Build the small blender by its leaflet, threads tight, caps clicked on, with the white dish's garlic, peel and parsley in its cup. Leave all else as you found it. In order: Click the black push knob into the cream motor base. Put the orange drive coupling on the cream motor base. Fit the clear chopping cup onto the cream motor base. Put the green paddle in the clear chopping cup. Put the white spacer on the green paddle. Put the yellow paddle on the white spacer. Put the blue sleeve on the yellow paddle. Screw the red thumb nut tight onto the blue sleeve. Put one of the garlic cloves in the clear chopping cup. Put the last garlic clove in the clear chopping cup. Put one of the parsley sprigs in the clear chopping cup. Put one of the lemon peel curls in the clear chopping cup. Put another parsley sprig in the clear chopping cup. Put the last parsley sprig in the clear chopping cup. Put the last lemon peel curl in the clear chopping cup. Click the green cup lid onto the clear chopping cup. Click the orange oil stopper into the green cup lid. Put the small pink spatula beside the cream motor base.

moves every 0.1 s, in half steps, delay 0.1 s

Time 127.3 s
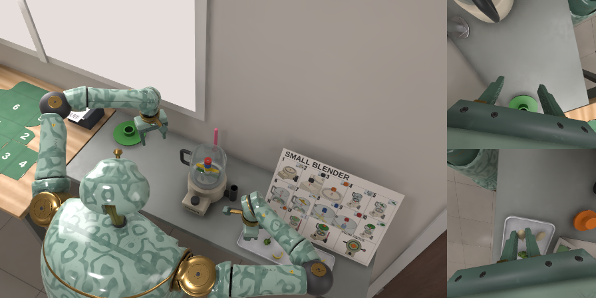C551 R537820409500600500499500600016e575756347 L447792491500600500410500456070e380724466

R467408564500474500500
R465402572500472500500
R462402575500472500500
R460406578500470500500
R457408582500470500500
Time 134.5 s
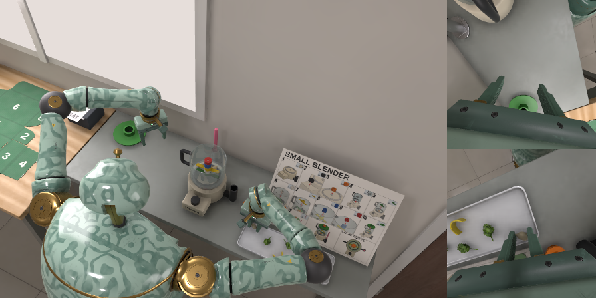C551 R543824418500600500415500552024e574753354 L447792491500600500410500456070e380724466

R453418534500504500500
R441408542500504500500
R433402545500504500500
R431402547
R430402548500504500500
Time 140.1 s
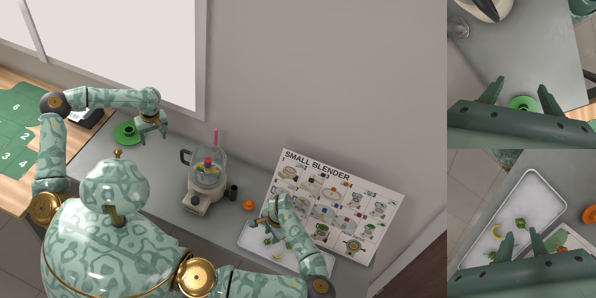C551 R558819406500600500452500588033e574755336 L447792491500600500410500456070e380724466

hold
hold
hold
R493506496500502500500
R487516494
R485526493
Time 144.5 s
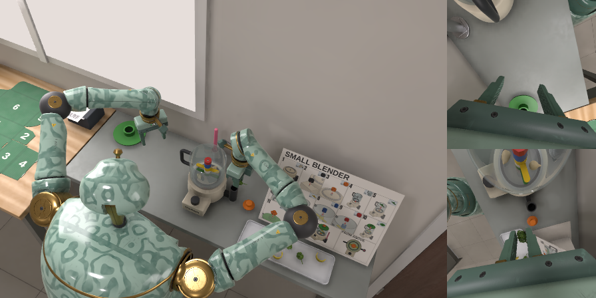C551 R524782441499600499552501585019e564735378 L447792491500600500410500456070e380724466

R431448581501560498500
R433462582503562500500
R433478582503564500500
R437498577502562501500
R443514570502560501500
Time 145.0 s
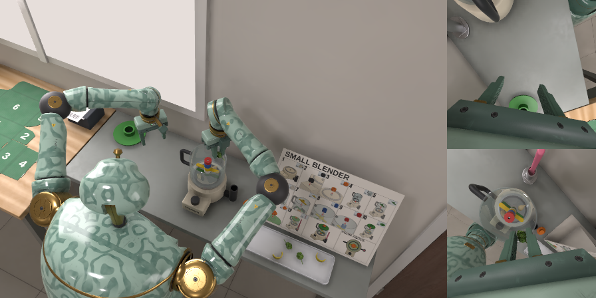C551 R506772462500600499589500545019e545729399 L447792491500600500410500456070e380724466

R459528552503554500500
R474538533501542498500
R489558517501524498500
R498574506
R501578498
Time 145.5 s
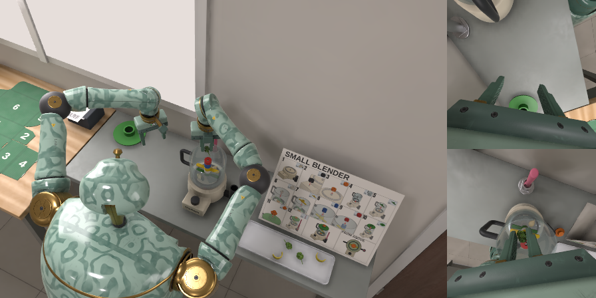C551 R498782472500600500599500510019e534735410 L447792491500600500410500456070e380724466

R501570498
R501554498
R500538497
R500518497
hold
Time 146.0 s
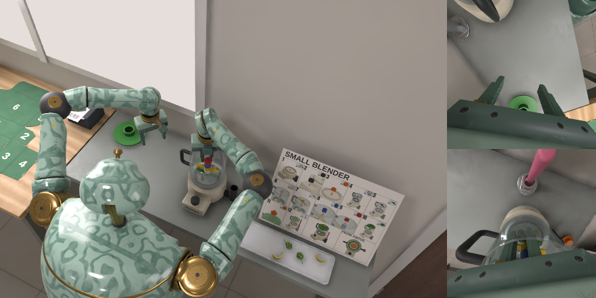C551 R498797472500600500599500510019e537744411 L447792491500600500410500456070e380724466

hold
R498498499500500500510
R500498500500500500509
hold
hold
R498496499
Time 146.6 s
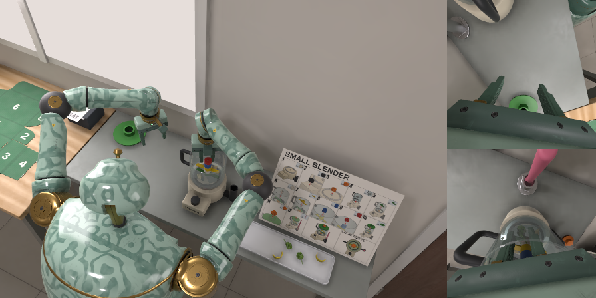C551 R498797472500600500599500510028e537745411 L447792491500600500410500456070e380724466

R498484499
R500468497
R500446497
R500430497
R502426494500502500500
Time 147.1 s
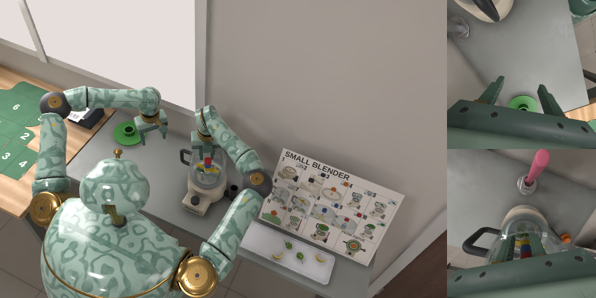C551 R498789472500600500599500510028e536739411 L447792491500600500410500456070e380724466

R510434485500502500504
R528444464500504500500
R545454441500506500500
R562472418500506500500e574494437
R572492406499506502505e586506421
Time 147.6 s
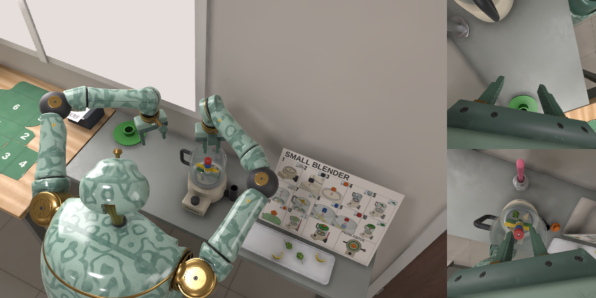C551 R503775465500600500600500508032e541731404 L447792491500600500410500456070e380724466

R577514400499506502500e588520412
R577530400
R574544400498504499500
R573550405498504499500
R572556406498504499500
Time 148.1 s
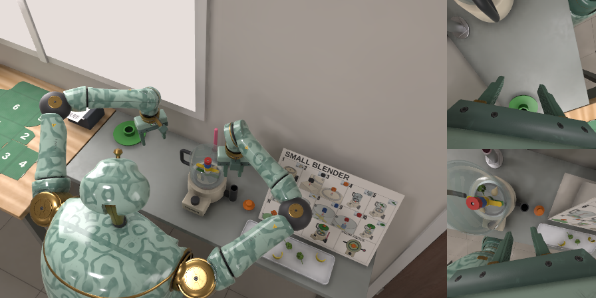C551 R523779441500600501600500503037e563737382 L447792491500600500410500456070e380724466

R572558406497504500505
R571562408
R569566409498502499507
R569566409498504499500
R568566411
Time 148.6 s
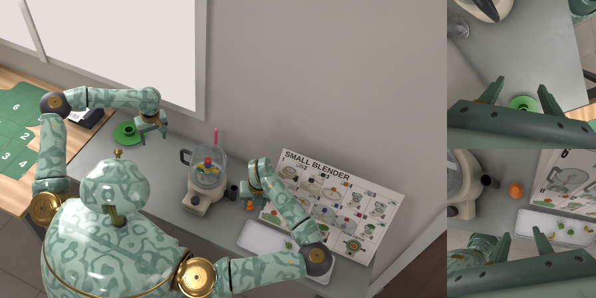C551 R541794418500600501600500500046e574748354 L447792491500600500410500456070e380724466

R565566414
R562566418500502500500
R554558428
R546550440498502499500
R535540456498502499500
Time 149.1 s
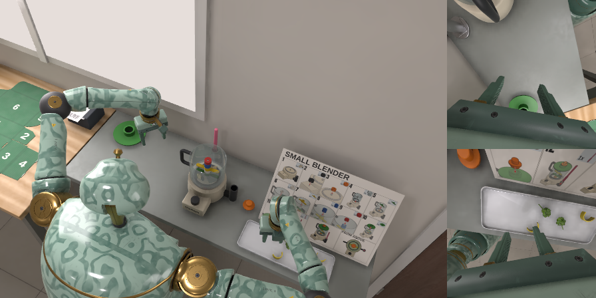C551 R559813396499600501600501498046e572759323 L447792491500600500410500456070e380724466

R523532470
R511524483
R502518494
R500510500
R499504502
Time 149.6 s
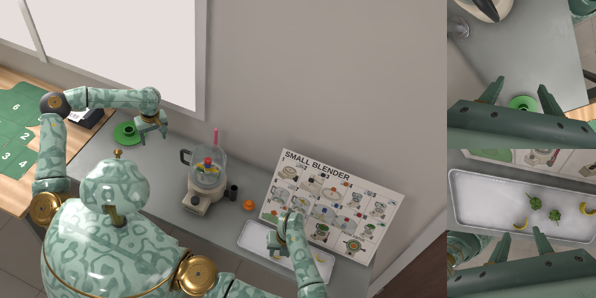C551 R564820391500600500600500497046e570760318 L447792491500600500410500456070e380724466

hold
hold
hold
R500506506
R501516514
R501524517
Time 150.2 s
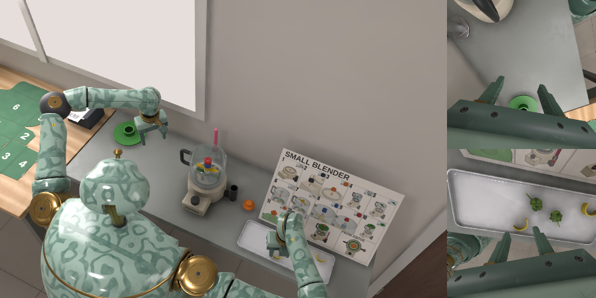C551 R564821391500600500600500497046e570760319 L447792491500600500410500456070e380724466

R501528514501500498497
R499524507
R499518502500500500497
hold
R500502500500500500497
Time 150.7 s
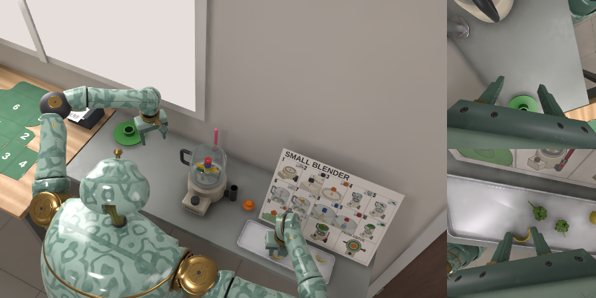C551 R564827394500600500600500497040e572760323 L447792491500600500410500456070e380724466

hold
R500498500501500498497
hold
R500498500500500500500
R498498499
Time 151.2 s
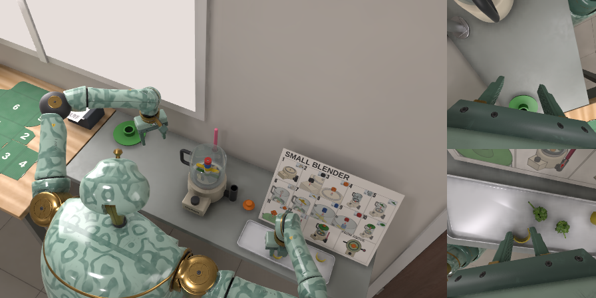C551 R564827394500600500600500497035e572761323 L447792491500600500410500456070e380724466

R498486499
R497474500
R486460514
R468450528
R450438547500498500500
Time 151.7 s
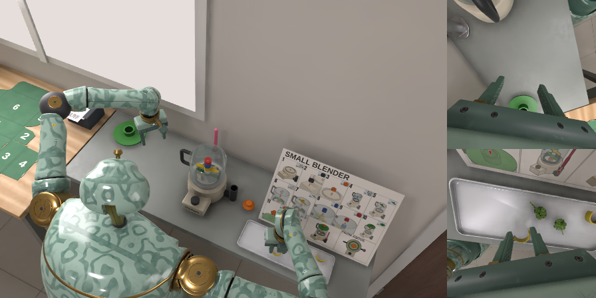C551 R562821396500600500600500497035e572760323 L447792491500600500410500456070e380724466

R439430559e516470577
R430424567500498500500
R425422570500498500500
R422424570
R422426573500498503500
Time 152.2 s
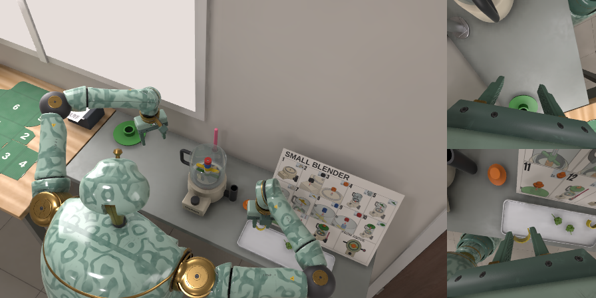C551 R545803412501600500600499499035e575752343 L447792491500600500410500456070e380724466

R421428574500496503500
R421430574
R420432576500496500500
R420436576
R417440579503496500500
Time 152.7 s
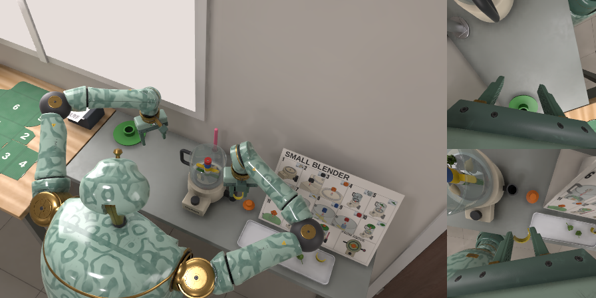C551 R524784431501600499600499502035e569741371 L447792491500600500410500456070e380724466

R415446578502496501500
R420460576502494501500
R429474571502494501500
R442496559503492500500
R458516543503492500500
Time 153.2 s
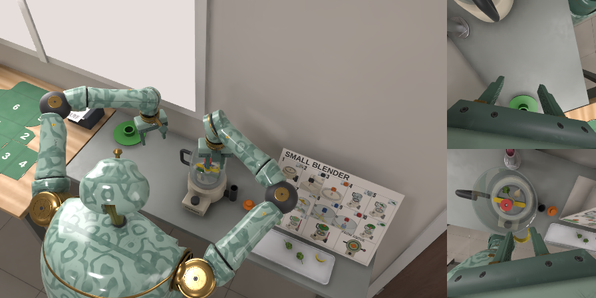C551 R502774451500600499600500507035e549732397 L447792491500600500410500456070e380724466

R478542526502494501500
R492562512502496501500
R499572502
R501568498
R501552498500500500500
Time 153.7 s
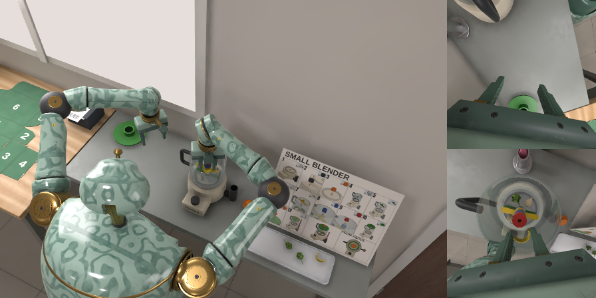C551 R499787455500600500600500510035e548738402 L447792491500600500410500456070e380724466

R501534498
R498518499
hold
hold
hold
R500498497500500500509
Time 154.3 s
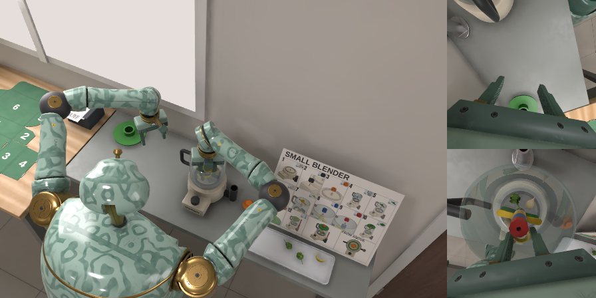C551 R499794455500600500600500510035e549743402 L447792491500600500410500456070e380724466

hold
hold
R500498500
R500490500
R500478500
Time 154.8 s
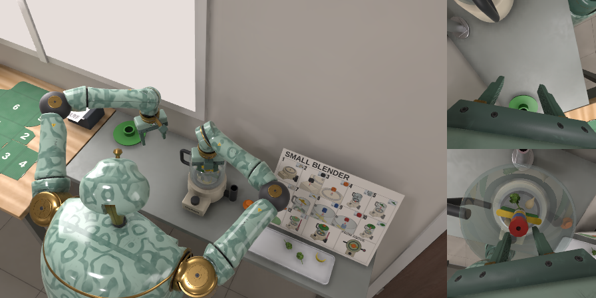C551 R499793455500600500600500510044e549743402 L447792491500600500410500456070e380724466

R498458499
R498438499
R505430494500492500500
R517436486500480500500
R538452474500466500500
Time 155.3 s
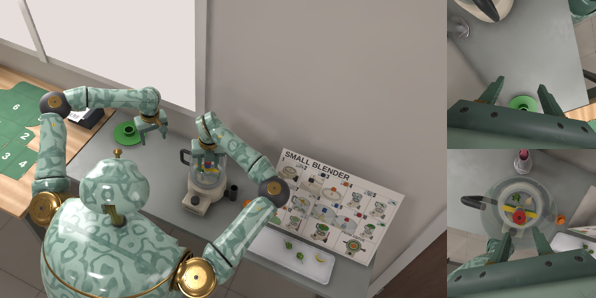C551 R501779454500600500599500516044e548734399 L447792491500600500410500456070e380724466

R559470458500454500500
R576492444500450500497
R590514435500450500500
R596532430498452499500
R596544430498456499500
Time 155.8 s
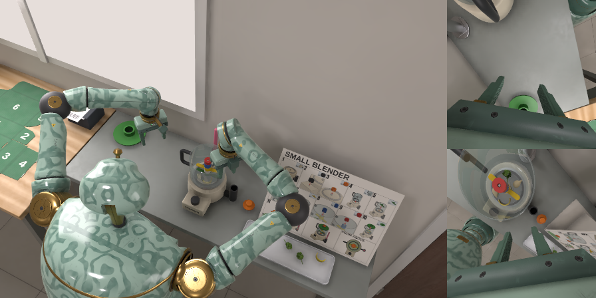C551 R518778442500600501585500552041e559732386 L447792491500600500410500456070e380724466

R595552431498462499497
R595556431498466499496
R594558433498466499500
R591560433498468499500
R591562433500470497500
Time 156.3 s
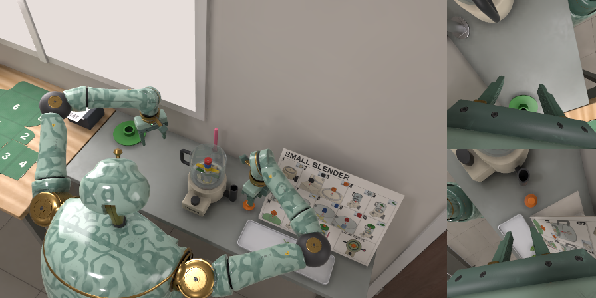C551 R543792425500600500563500577037e571741361 L447792491500600500410500456070e380724466

R592562432500472497500
R591562433498472499500
R588560436498474499500
R582558441500476500500
R570552449500478500500
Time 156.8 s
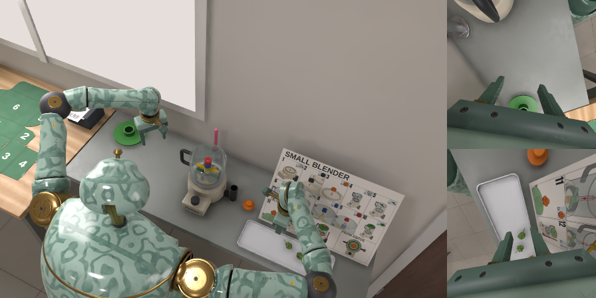C551 R567808409500600500542500591037e574752338 L447792491500600500410500456070e380724466

R553544459498480499500
R536536473500484497500
R520530486500490497500
R508522494
R501514498500498500500
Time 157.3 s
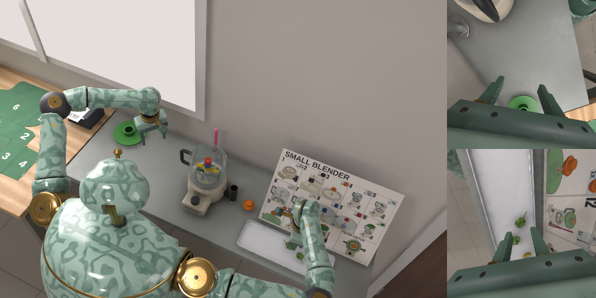C551 R577818401500600500529500596037e573757329 L447792491500600500410500456070e380724466

R498508499
hold
hold
hold
R493506502
R485516503
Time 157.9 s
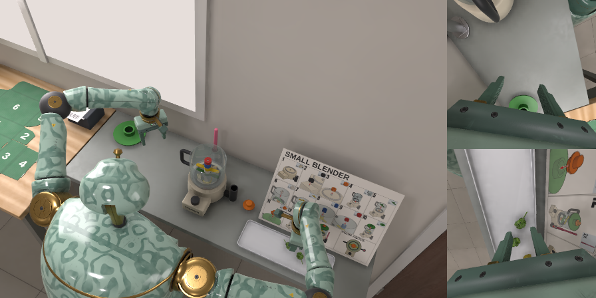C551 R577820401500600500529500596037e573757329 L447792491500600500410500456070e380724466

R482526503
R485530503500500500497
R492526501
R497518500500500500497
R500508500
